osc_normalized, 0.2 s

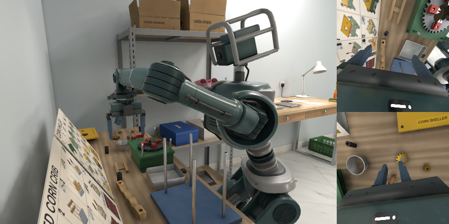R 656 -333 114, 29 21 -93, 58 -81 0, 30. L 460 129 201, 0 -1 -100, -87 -50 0, 110. Base. Camera 230 886 455, 9 -97 -22, -100 -9 -2

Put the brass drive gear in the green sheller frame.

[0.112, -0.093, -0.017, 0.002, 0.016, 0.017, 0.45, 0.000, 0.000, 0.000, 0.000, 0.000, 0.000, -1.00, 0.000, 0.000, 0.000]
